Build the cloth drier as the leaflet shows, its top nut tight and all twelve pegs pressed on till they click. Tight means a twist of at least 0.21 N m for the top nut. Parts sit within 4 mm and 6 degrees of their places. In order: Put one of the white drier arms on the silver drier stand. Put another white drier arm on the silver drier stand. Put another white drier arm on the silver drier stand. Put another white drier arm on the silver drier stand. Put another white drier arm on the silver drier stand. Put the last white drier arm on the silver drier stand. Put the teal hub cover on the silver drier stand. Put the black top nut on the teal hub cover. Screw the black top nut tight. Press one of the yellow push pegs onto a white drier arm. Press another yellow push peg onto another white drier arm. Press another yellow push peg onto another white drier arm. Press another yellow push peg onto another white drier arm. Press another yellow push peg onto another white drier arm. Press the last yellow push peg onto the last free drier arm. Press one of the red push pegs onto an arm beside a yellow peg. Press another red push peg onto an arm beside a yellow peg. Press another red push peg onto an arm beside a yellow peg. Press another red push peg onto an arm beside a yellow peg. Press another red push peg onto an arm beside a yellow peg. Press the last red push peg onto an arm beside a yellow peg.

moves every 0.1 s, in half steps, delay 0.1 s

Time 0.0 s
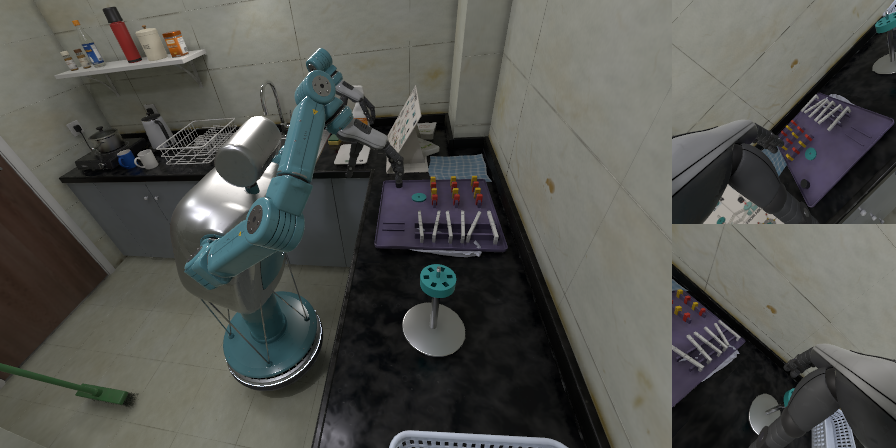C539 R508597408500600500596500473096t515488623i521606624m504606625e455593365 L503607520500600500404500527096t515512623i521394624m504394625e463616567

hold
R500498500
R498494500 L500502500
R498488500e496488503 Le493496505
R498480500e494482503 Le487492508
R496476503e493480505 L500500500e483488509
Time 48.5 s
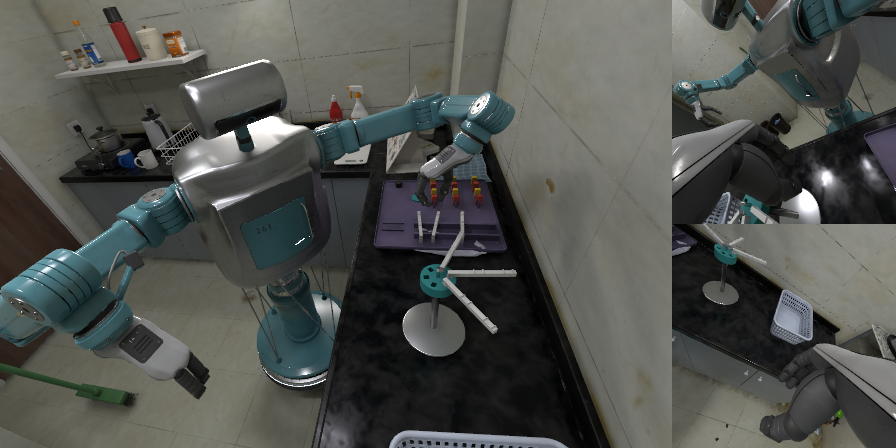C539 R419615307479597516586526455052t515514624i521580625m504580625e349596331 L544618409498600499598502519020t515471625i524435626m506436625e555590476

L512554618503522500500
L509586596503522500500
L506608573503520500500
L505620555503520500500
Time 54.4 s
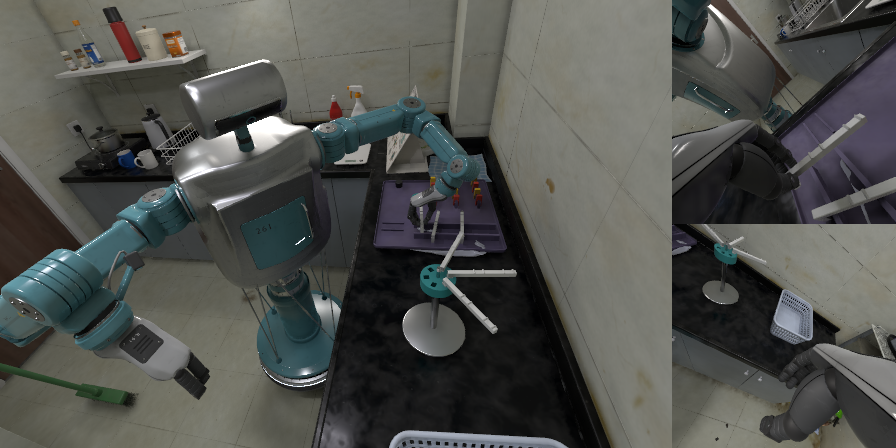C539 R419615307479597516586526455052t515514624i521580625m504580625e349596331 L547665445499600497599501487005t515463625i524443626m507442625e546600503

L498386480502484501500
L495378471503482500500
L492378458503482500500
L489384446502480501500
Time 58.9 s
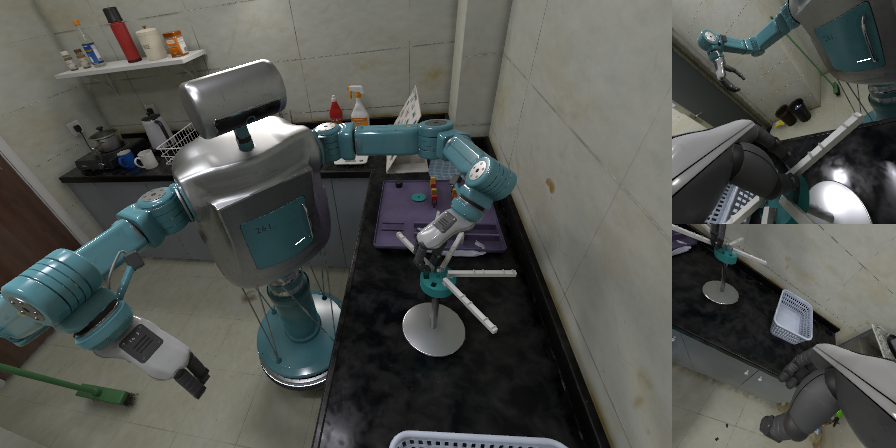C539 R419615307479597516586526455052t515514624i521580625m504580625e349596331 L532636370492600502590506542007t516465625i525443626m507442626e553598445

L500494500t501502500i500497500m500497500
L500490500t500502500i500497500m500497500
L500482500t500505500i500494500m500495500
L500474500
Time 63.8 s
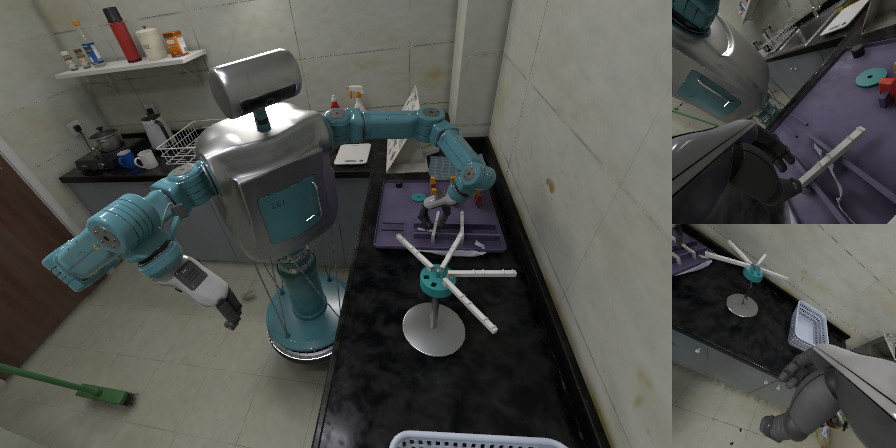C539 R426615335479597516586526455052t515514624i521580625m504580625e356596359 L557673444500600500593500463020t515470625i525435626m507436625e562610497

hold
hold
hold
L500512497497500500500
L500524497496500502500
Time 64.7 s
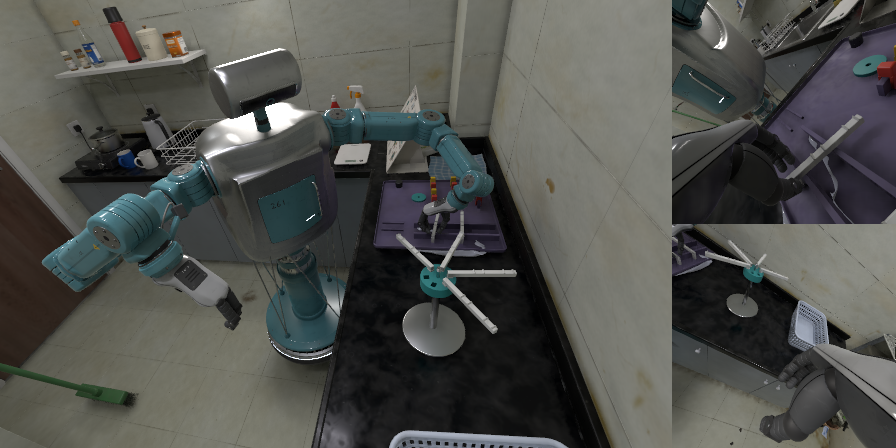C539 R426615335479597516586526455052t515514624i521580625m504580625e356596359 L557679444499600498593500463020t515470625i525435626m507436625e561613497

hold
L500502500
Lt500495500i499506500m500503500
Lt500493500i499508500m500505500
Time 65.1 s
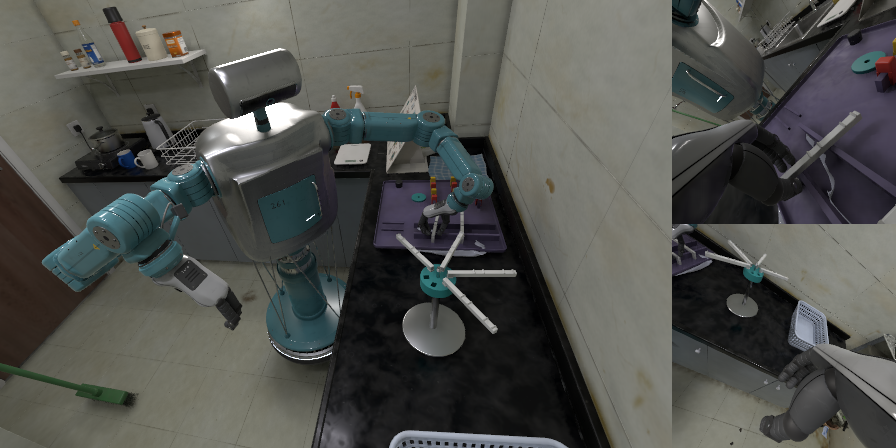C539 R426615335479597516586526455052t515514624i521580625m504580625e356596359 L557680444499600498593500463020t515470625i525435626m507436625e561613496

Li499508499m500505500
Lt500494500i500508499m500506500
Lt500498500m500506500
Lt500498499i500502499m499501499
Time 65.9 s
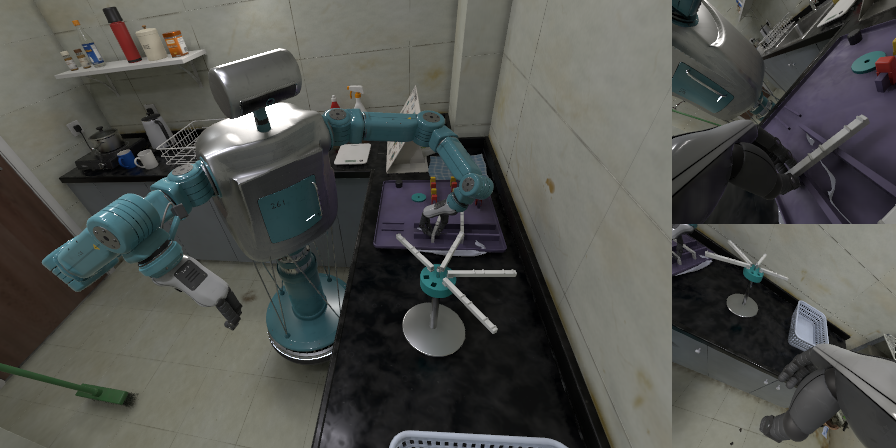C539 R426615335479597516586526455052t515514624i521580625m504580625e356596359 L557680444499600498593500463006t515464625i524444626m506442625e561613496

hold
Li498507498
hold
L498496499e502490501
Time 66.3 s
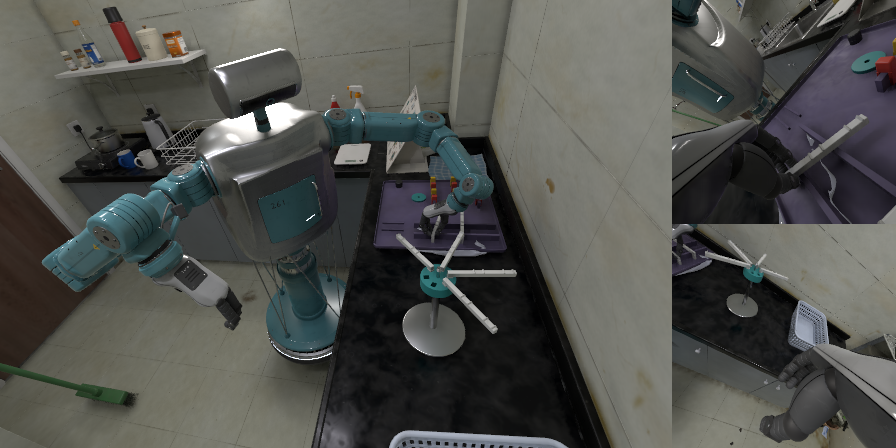C539 R426615335479597516586526455052t515514624i521580625m504580625e356596359 L557680444499600498593500463005t515463625i524444626m507442625e561613496

L498492499
L500484500
L502478501
L502470501
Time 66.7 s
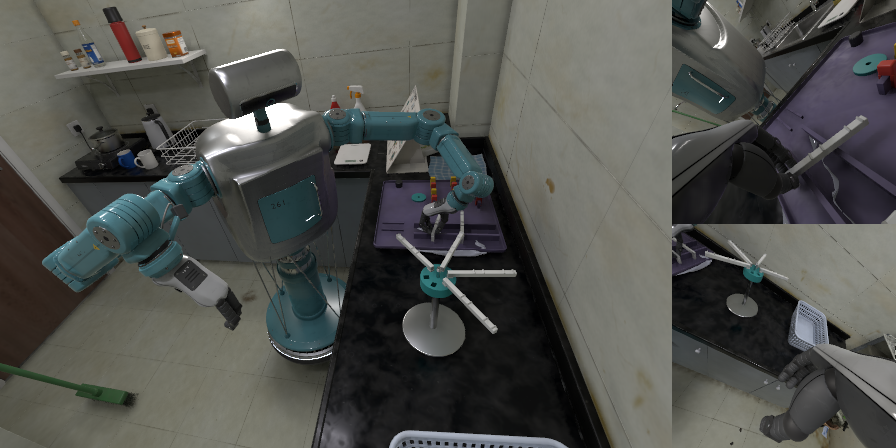C539 R426615335479597516586526455052t515514624i521580625m504580625e356597359 L557678444499600498593500463005t515463625i524444626m507442625e562612497

L500468500
L500480500
L500494500
hold
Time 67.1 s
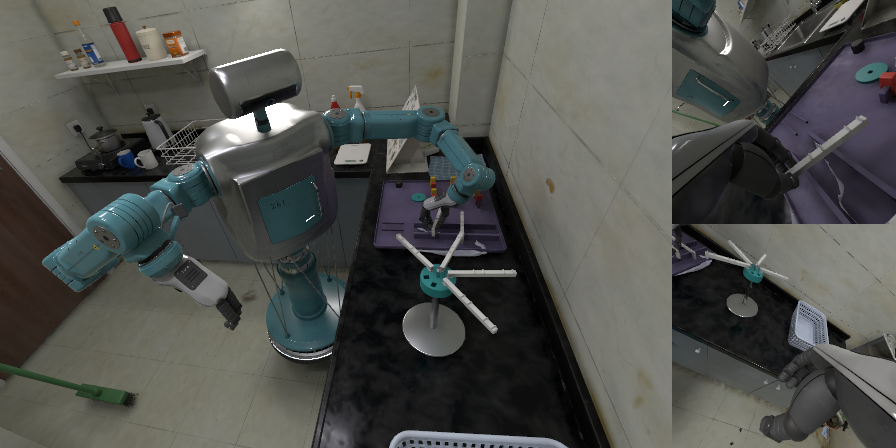C539 R426615335479597516586526455052t515514624i521580625m504580625e356597359 L557673444499600498593500463005t515463625i524444626m507442625e562610498

hold
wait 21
L498472499500494500500
L500442497500488500500
L498418496500476500500
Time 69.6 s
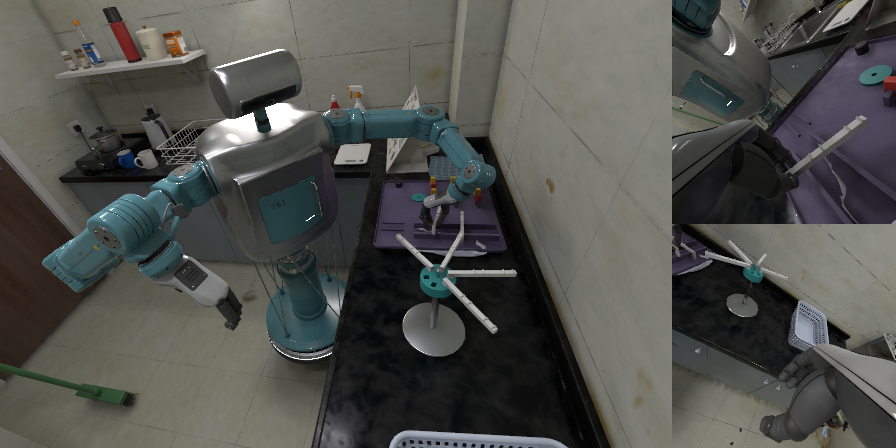C539 R426615335479597516586526455052t515514624i521580625m504580625e356597359 L557667443499600498594500467005t515463625i524444626m507442625e562608499

L496402489500464500500
L492388481500456500500
L490380474500450500500e500462513
L486380463502446501500i498508497e500462503
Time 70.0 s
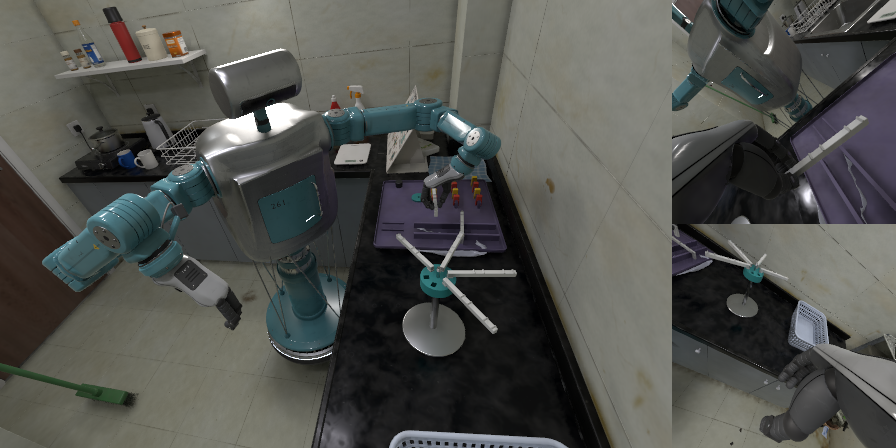C539 R426615335479597516586526455052t515514624i521580625m504580625e356597359 L556647440501600498600499493005t515463625i524444626m507442625e562604503

L481386452502442501500e501468493
L477400436502442501500e502470478
L472416422502444501500
L466448404500444503500
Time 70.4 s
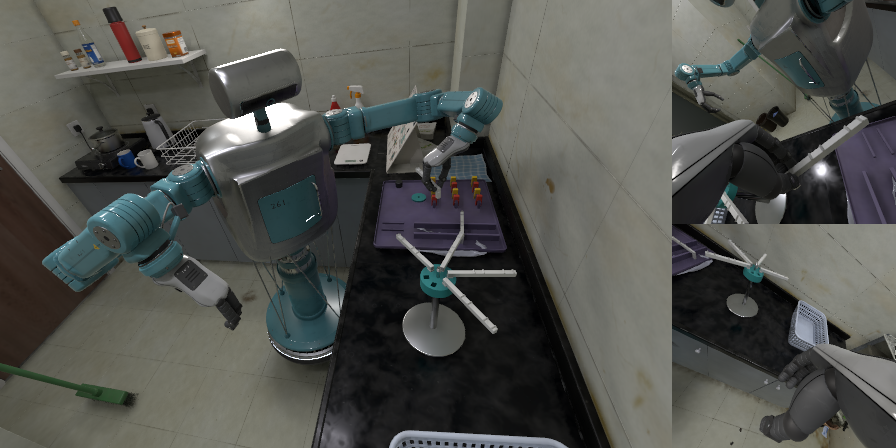C539 R426615335479597516585526455052t515514624i521580625m504580625e356597359 L551623429501600499594499535005t515463625i523444626m507442625e562596501

L460476392499442502500
L458494385500442500500
L457498383500442500500
L456502381497442500500e489478433
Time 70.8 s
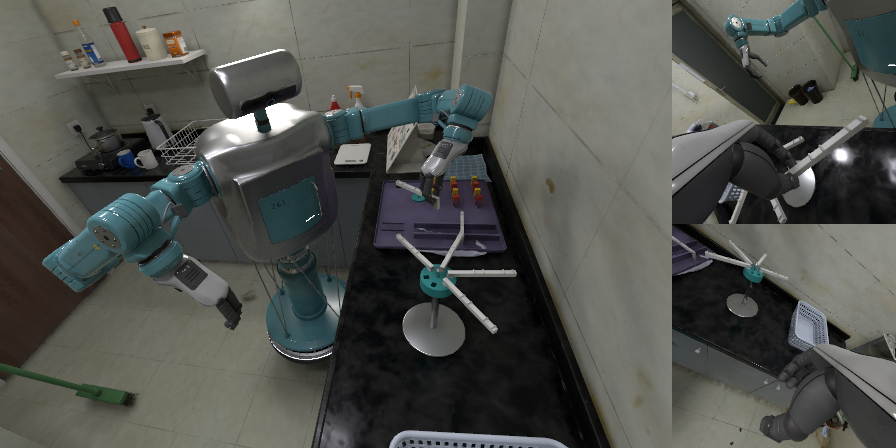C539 R426615335479597515585526455052t515514624i521580625m504580625e356597359 L542618402501600501567499574005t515463625i523444626m507442625e562591485

L456502381497442500500e482472425
L458502385498446499500e476472417
L461506391498452499500e470476415
L467514403497458500500
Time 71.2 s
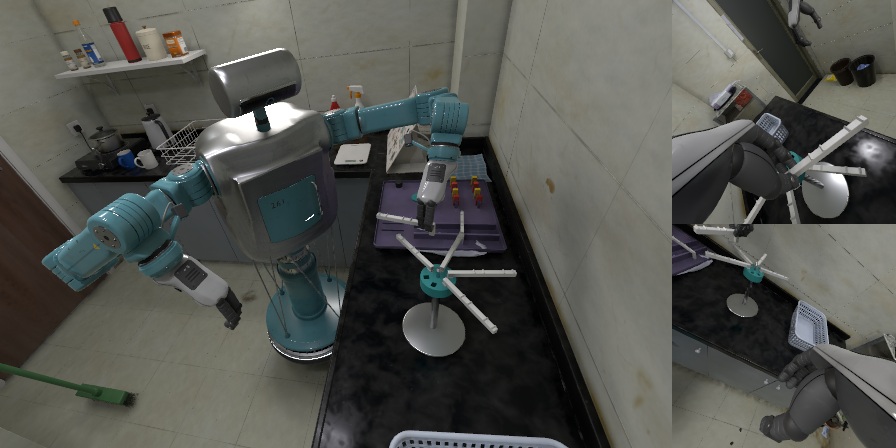C539 R426615335479596515585526455052t515514624i521580625m504580625e356596359 L533618381500600501537499593005t515463625i523444626m507442625e558586472

L470522421497464500500
L479534443498472499500
L488542460498480499500
L493540479500488500500
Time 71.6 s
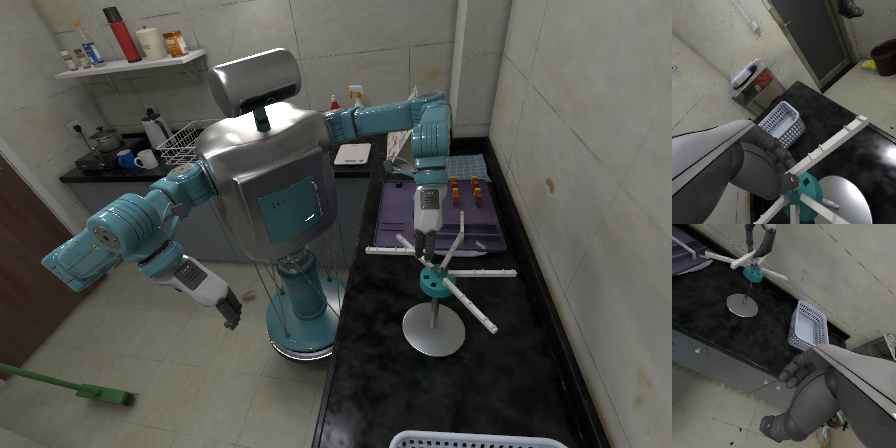C539 R426615335479597515586526455052t515514624i521580625m504580625e355596359 L528623365500600500513500599005t515463625i523444626m507442625e552584458

L496530492
L500516497
hold
hold
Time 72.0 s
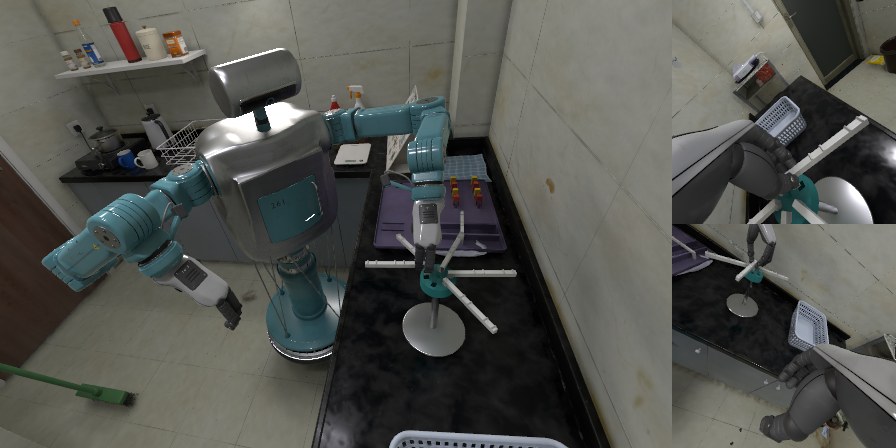C539 R426615335479597516586526455052t515514624i521580625m504580625e355596359 L527628363500600500510500600005t515463625i523444626m507442625e551587456

hold
L504504501494494508500
L507506501490488515500
L506508502495492513500
L502508501
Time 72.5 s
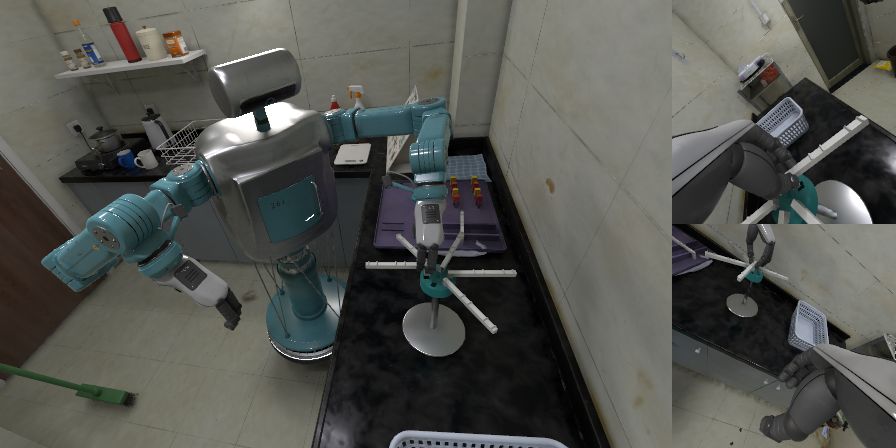C539 R426615335479597516586526455052t515514624i521580625m504580625e355596359 L528629363494600497505504600005t515463625i523444626m507442625e553588458

L500512500
L500514500
L500512500
L500510500e500496500
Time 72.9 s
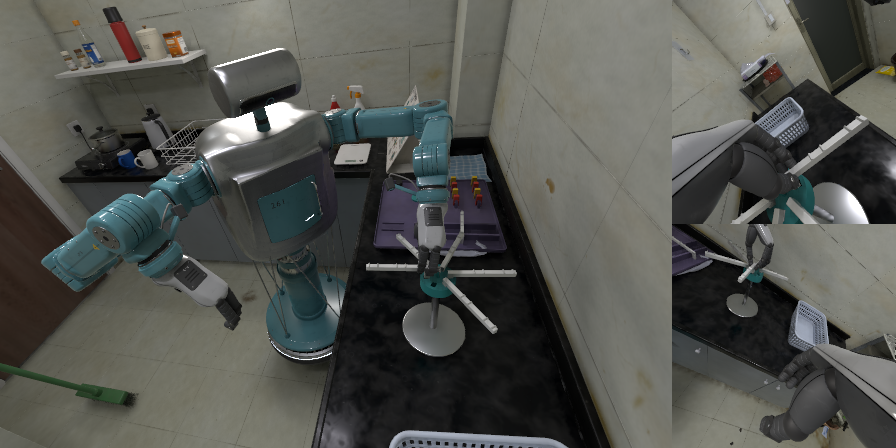C539 R426615335479597516586526455052t515514624i521580625m504580625e355596359 L528631363492600496504504600005t515463625i523444626m507442625e553590459

hold
L500502500
hold
hold
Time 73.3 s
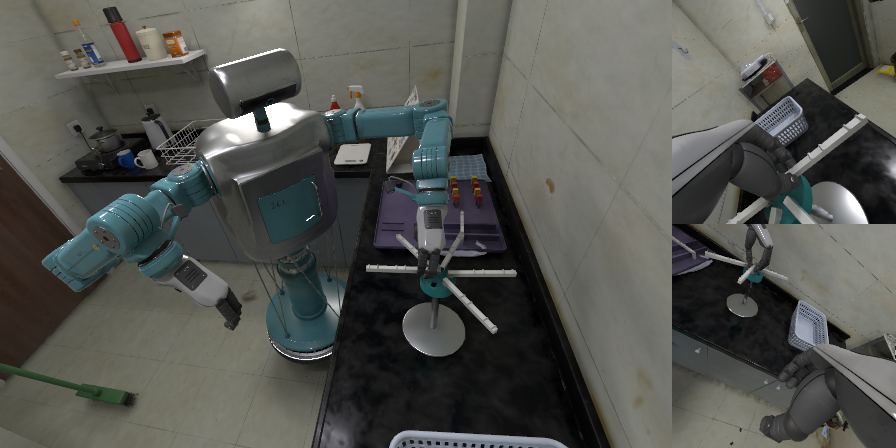C539 R426615335479597516586526455052t515514624i521580625m504580625e356596359 L528632363492600496504504600005t515463625i523444626m507442625e553590459

L500508500500498497500
L500514500502498494500
L500516500
L500516500
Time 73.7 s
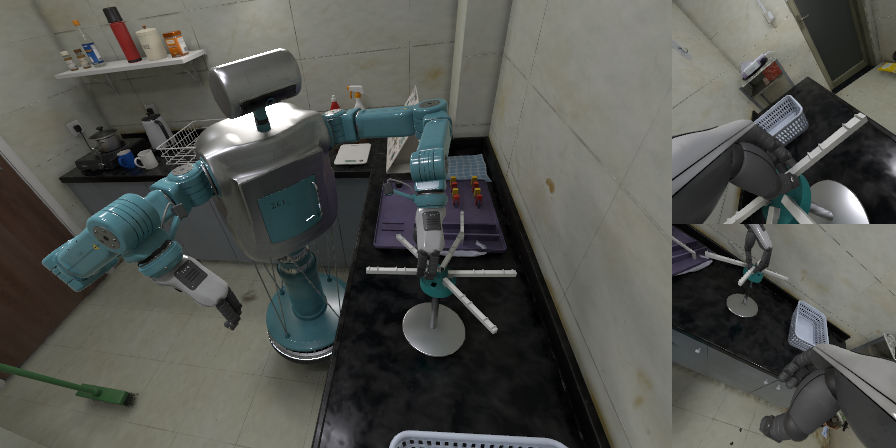C539 R426615335479597516586526455052t515514624i521580625m504580625e356596359 L527634363494600497504504600005t515463625i523444626m507442625e553590458

hold
L503504500
hold
hold
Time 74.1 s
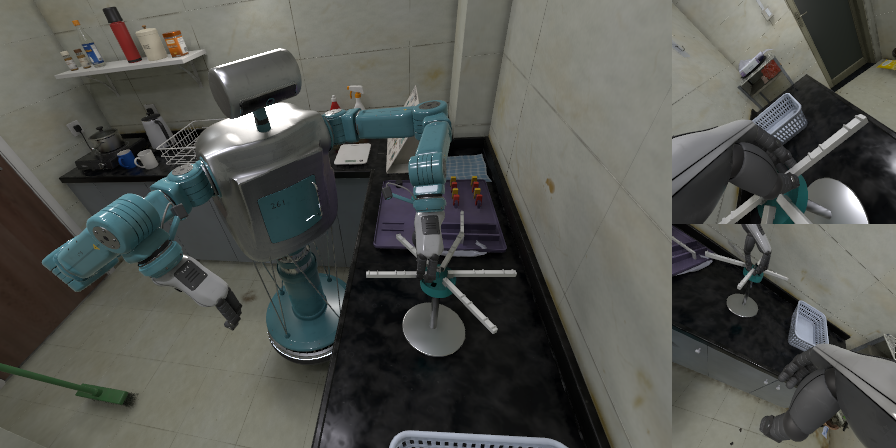C539 R426615335479597516586526455052t515514624i521580625m504580625e356596359 L527636363494600497504503600005t515463625i523444626m507442625e553591458

L502500501t501492498i499506498m499504499
L502498501t500497499i500502499m500501499
Lt500501500i500499500m500499500
L503496500t500501500i500499500
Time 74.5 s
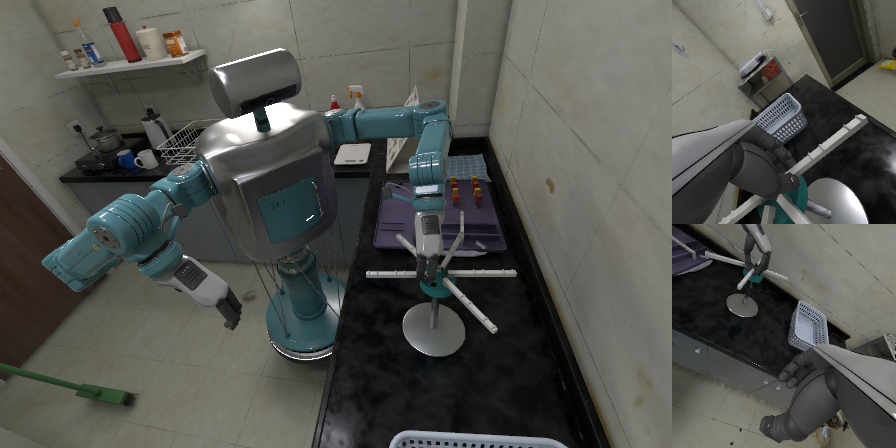C539 R426615335479597516586526455052t515514624i521580625m504580625e356596359 L527636363495600497504503600006t515464625i524443626m506442626e553591458

L503492500t500502500i499498500m500498500
L500488500t500502500i499498500m500498500
L497482500t500505500i500493500m500494500
L498474499t500505500m500495500
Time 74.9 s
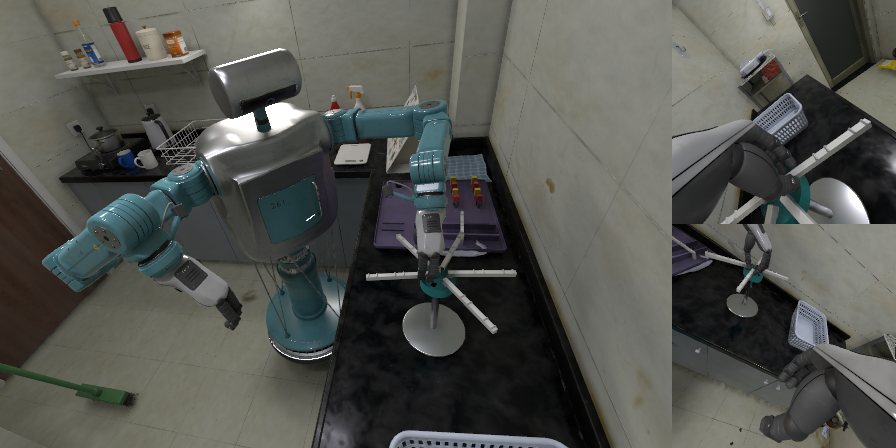C539 R426615335479597516586526455052t515514624i521580625m504580625e356596359 L528635363495600497504503600010t515466625i523441626m507440625e553590458

L500466500m500497500
L502460504498502499500i500499500
L514448521498510499500
L531440545501522498500
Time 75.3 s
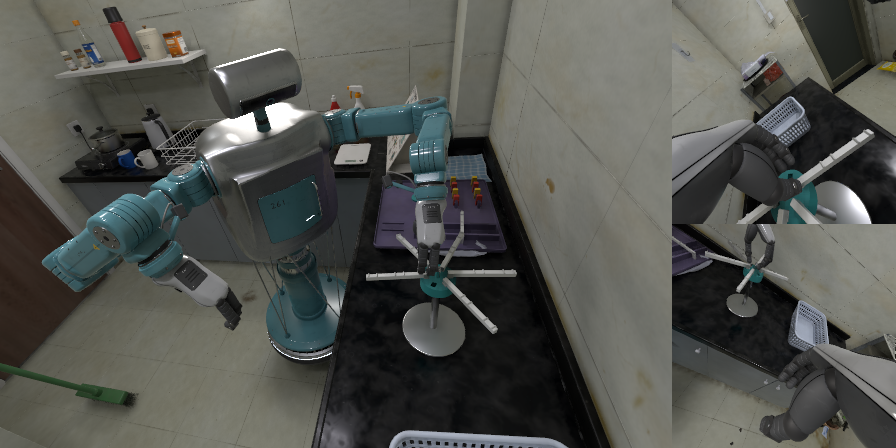C539 R426615335479597516586526455052t515514624i521580625m504580625e356596359 L528628363495600496504504600020t515471625i524435626m507435626e553587458

L550454575501536498500
L568478599501546498500e534516580
L576494610503552500500e530522582
L576500613503556500500e522522573
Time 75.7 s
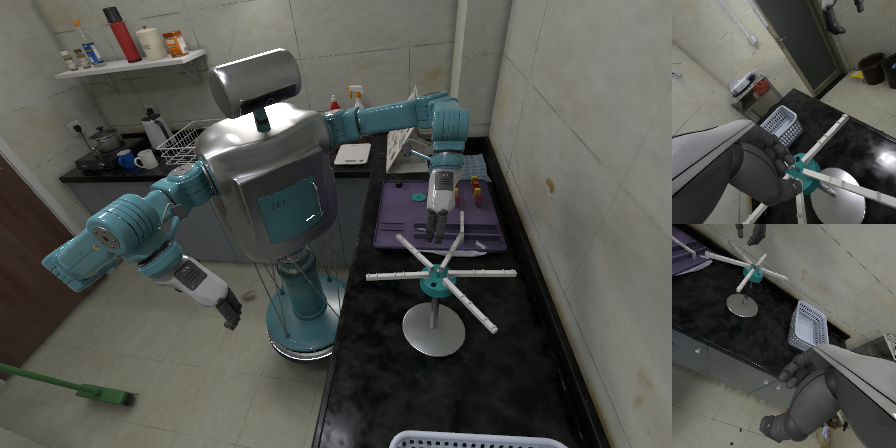C539 R426615335479597516586526455052t515514624i521580625m504580625e356597359 L540618381496600498533503594020t515471625i523436626m507435625e560589475

L576502613501560498500e515518562
L576502613501562498500
L576502613501562498500
L576508610501560498500
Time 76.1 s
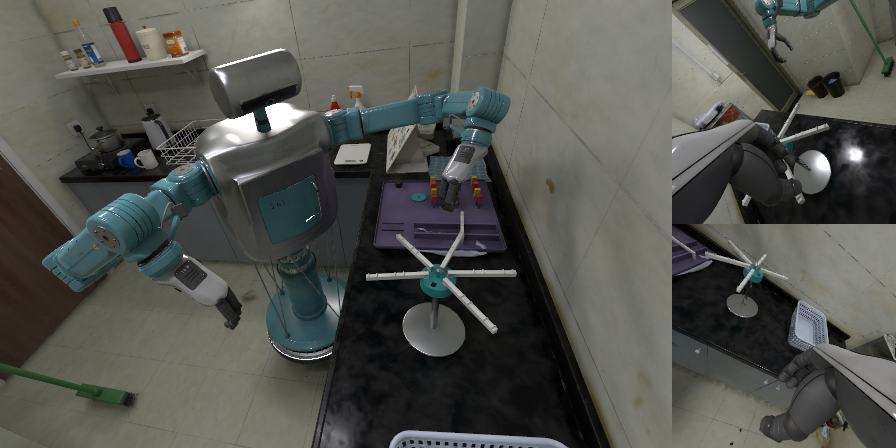C539 R426615336479597516586526455052t515514624i521580625m504580625e356597359 L554618403497600499566503575020t515471625i523436626m507435625e562592485

L570530605501560498500
L564558596502562497500e503512510
L555588582502562497500
L545608566502560497500
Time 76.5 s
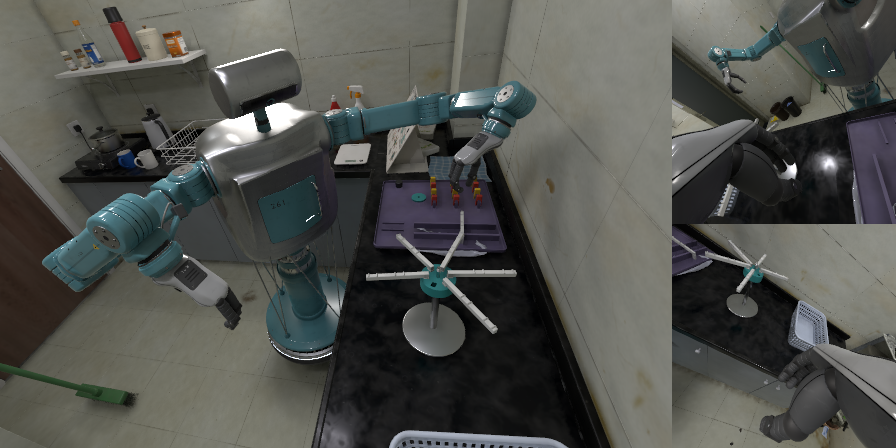C539 R426615335479597516586526455052t515514624i521580625m504580625e356597359 L569624425498600500592502539020t515471625i523436626m507435625e562595490

L533622552502558497500
L524624537501554498500
L516616525501548498500
L511604519501540498500e496530476
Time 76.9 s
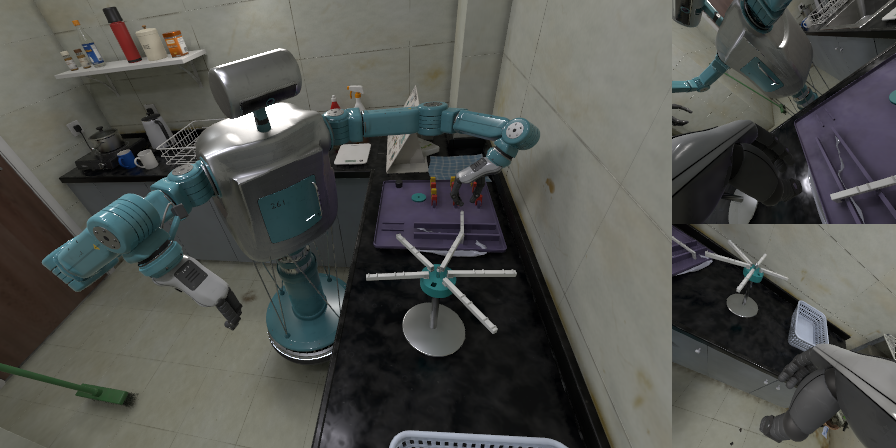C539 R426615335479597516586526455052t515514624i521580625m504580625e356596359 L577649436499600500600501497020t515471625i523436626m507435625e562603489

L507586511500532497500
L505570507498524499500
L502554501500514500500
L502540501501506498500
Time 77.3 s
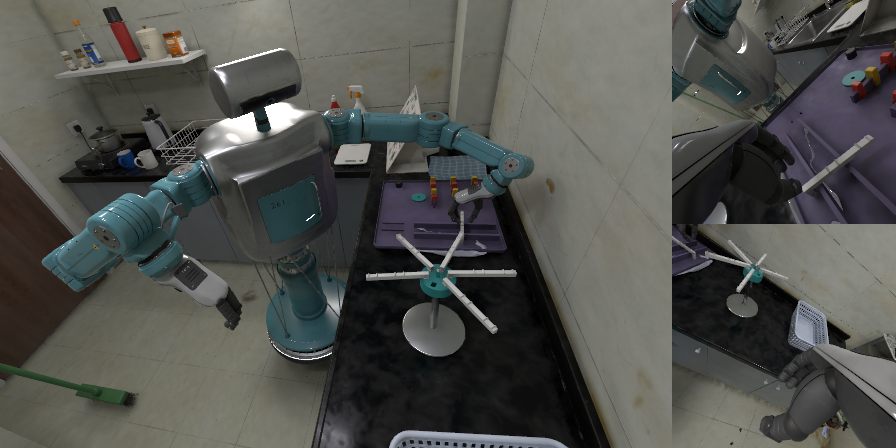C539 R426615335479597515586526455052t515514624i521580625m504580625e355596359 L579668439499600500596500473020t515471625i523436626m507435625e561610484

L500520500
L500506500
hold
hold
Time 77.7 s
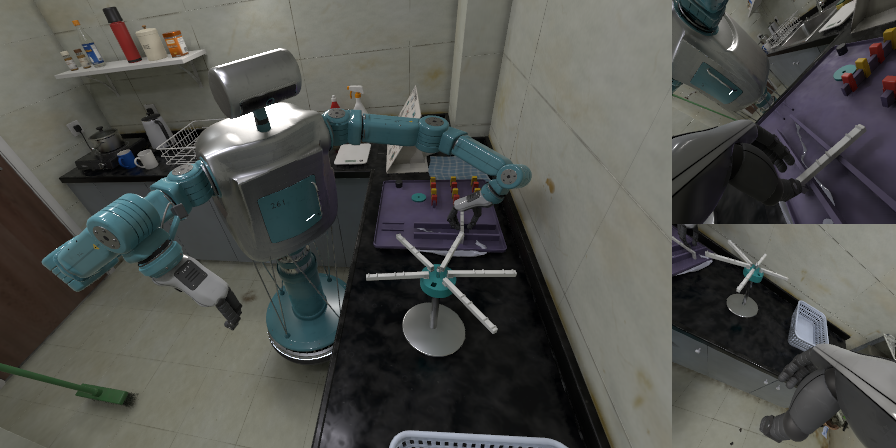C539 R426615335479597516586526455052t515514624i521580625m504580625e356596359 L579673439500600500595500470020t515471625i523436626m507435625e561612482

L498512499497500500500
L498526499494500501500
L498530499
L500526500
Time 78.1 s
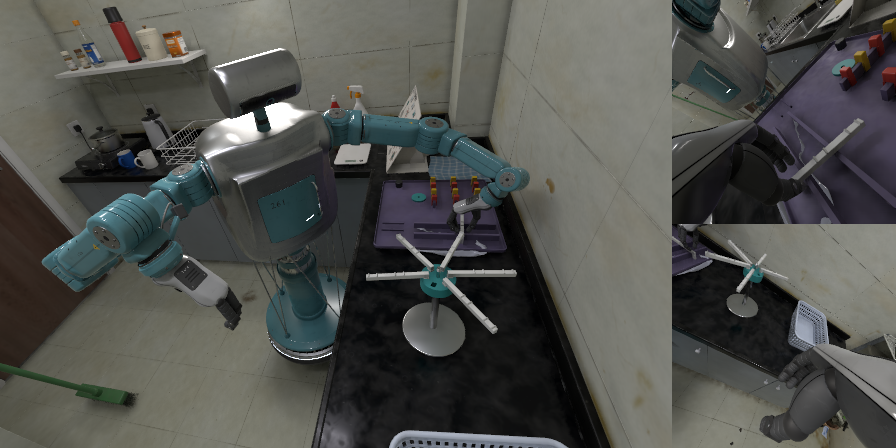C539 R426615335479597516586526455052t515514624i521580625m504580625e355596359 L579677439500600498595500470020t515471625i523436626m507435625e561613483

L500520500
L500512500
L500506500
L500502500
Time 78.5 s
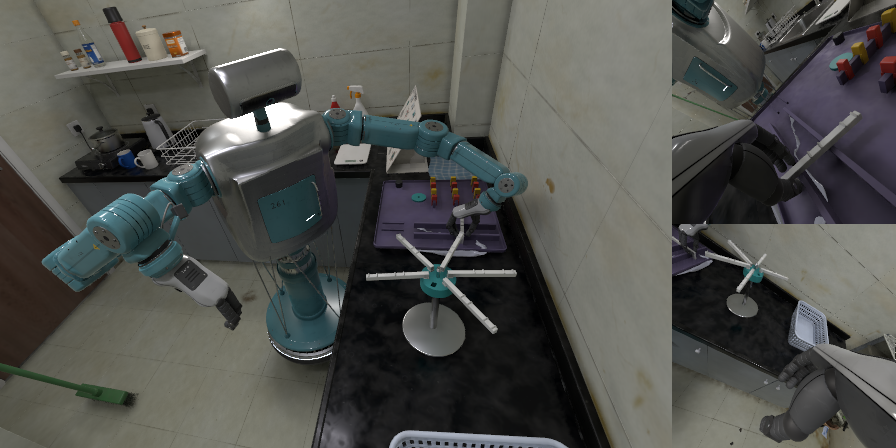C539 R426615335479597516586526455052t515514624i521580625m504580625e356596359 L579681439500600498595500470020t515471625i523436626m507435625e560615482

Lt500496500i500505500m500503500
Lt500493500i500507500m500506500
Li500507500
Lt500494500i500508499m500506500
Lt500494499i500508499m500506499
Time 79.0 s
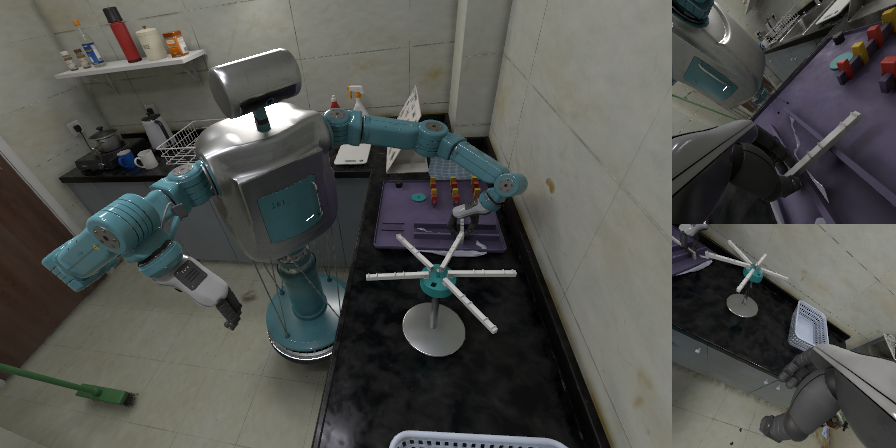C539 R426615335479597516586526455052t515514624i521580625m504580625e355596359 L579681439500600498595500470009t515465625i524442626m507441626e560615482

Lt500499499i500503499m500506499
Lt500494498i499503499m499502499
Lt501489496i499504498m499502498
Lt501485496i499505498m499503498
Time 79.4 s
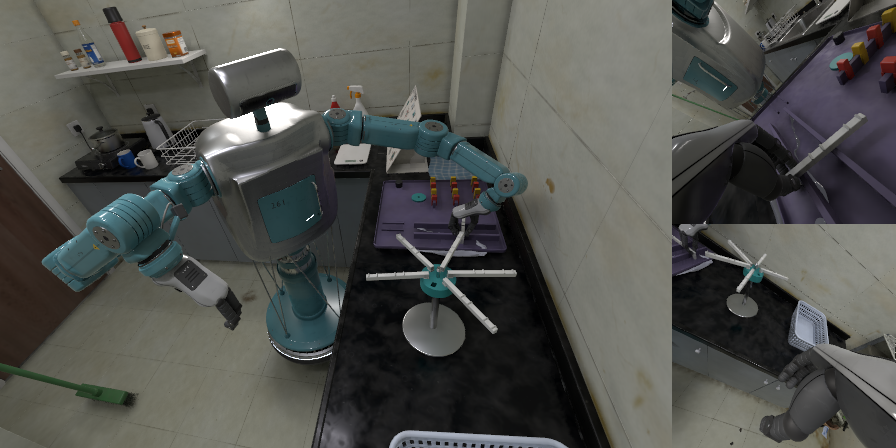C539 R426615335479597516586526455052t515514624i521580625m504580625e356596359 L579681439500600498595500470007t515466625i524444626m507444626e560615482

Lt502487496i499506498
Lm500505498
hold
L500500500
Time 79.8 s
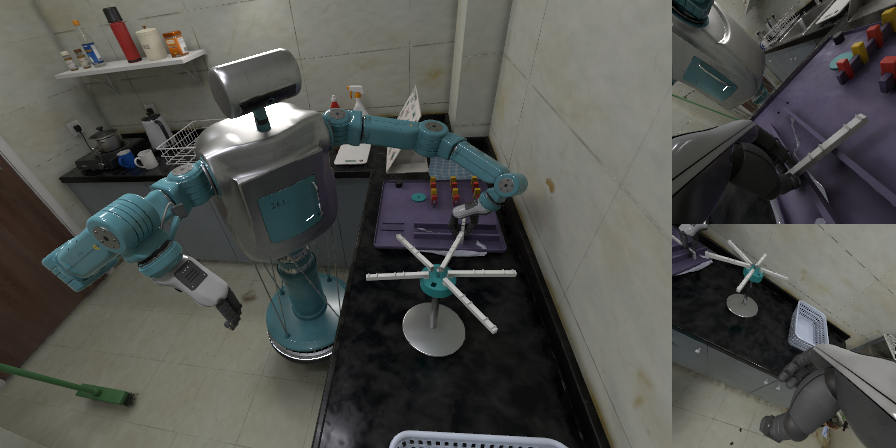C539 R426615335479597516586526455052t515514624i521580625m504580625e356596359 L579681439500600498595500470005t515464625i524444626m506442625e560615482

L500496500
L500492500
L500486500
L500478500
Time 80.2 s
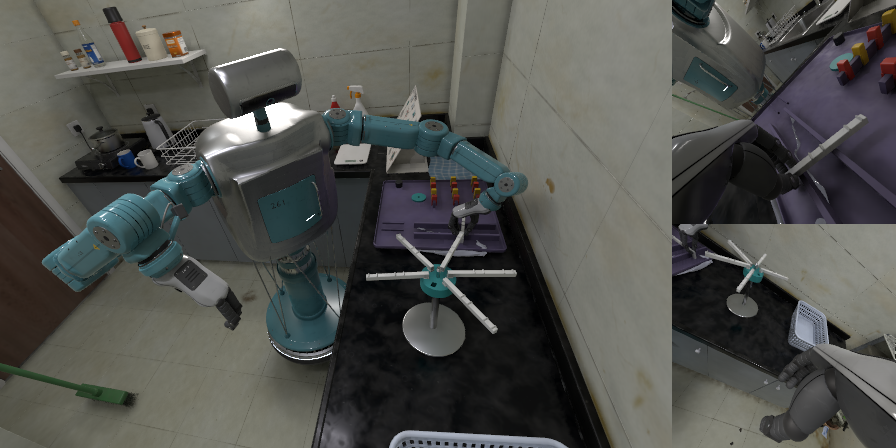C539 R426615335479597516586526455052t515514624i521580625m504580625e356596359 L579680439500600498595500470005t515464624i524444626m507442625e560615482

L500470500
L500468500
L500480500
hold
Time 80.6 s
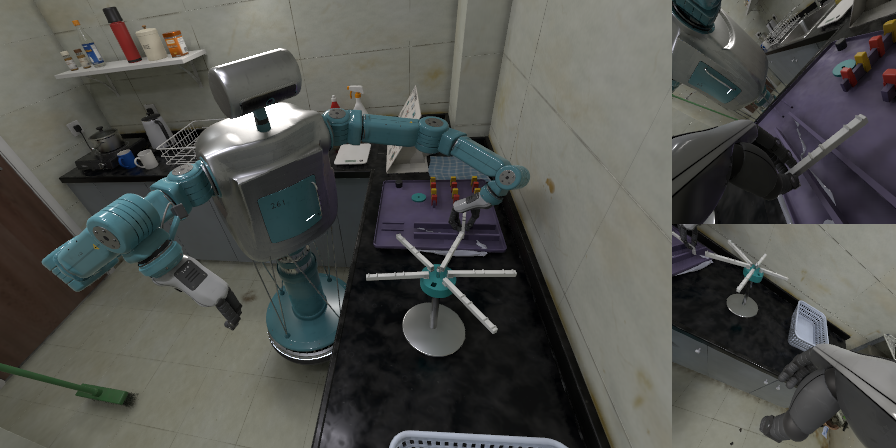C539 R426615335479597516586526455052t515514624i521580625m504580625e356596359 L579674439500600498595499470005t515464624i524444626m507442625e561613483

hold
hold
hold
L498472499500492500500
L498442499500482500500e507470521
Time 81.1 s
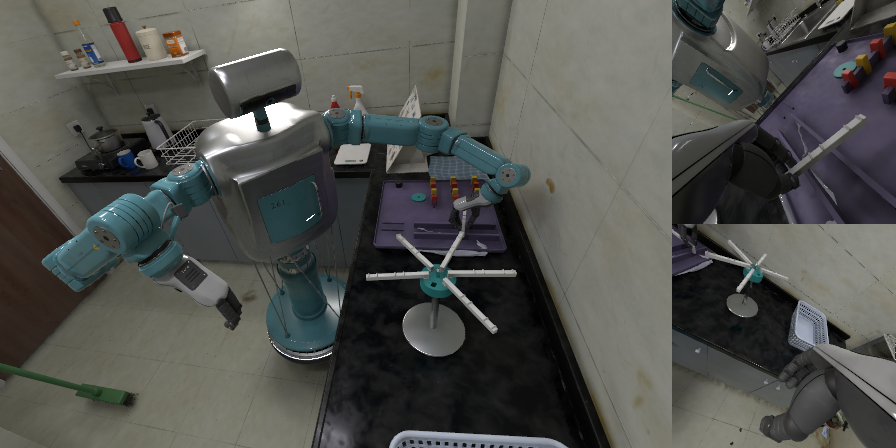C539 R426615335479597516586526455052t515514624i521580625m504580625e356596359 L579673439500600498596500471005t515464624i524444626m507442625e561612484

L497420495500468500500
L495410491500454500500
L491402485500446500500
L488398480499442502500
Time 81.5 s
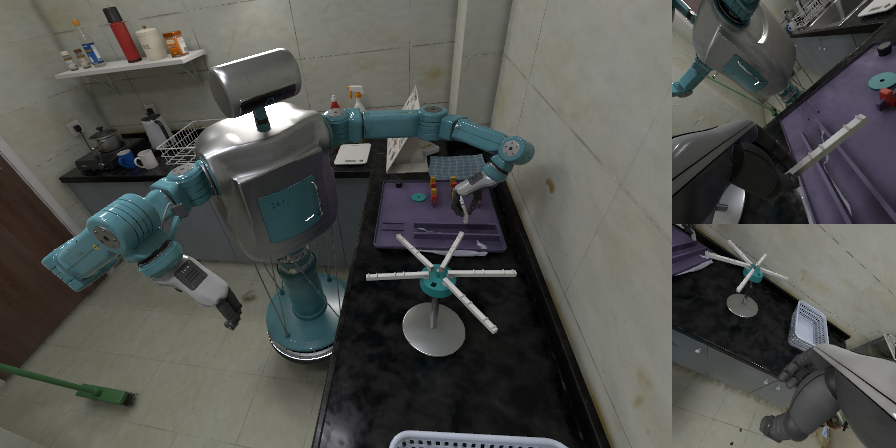C539 R426615335479597516586526455052t515514624i521580625m504580625e355596359 L578655437501600498600499498005t515464624i524444626m507442625e562606490

L485402473500438503500
L482408468502438501500
L477414461502438501500e500470523
L475420455499438502500e498468522
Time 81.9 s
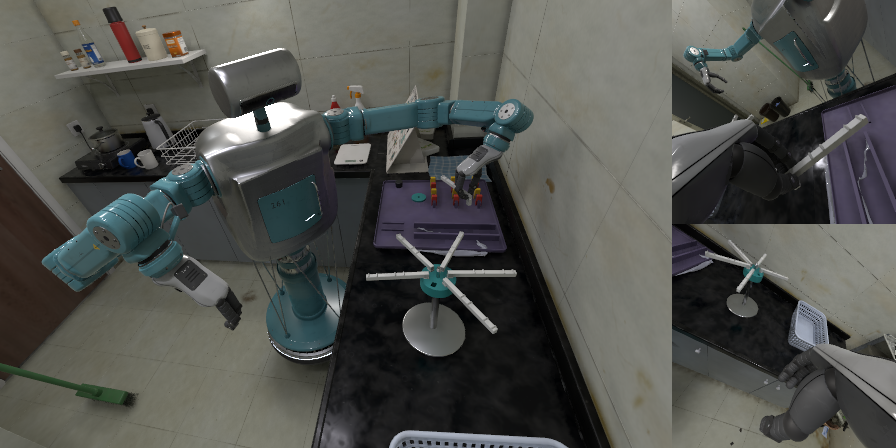C539 R426615335479597516585526455052t515514624i521580625m504580625e355596359 L574632430502600499588499547005t515464624i524444626m507442625e563598498

L469432448499438502500e500476510
L464444439500438503500
L460462431499440502500
L457478425500440500500i498507497
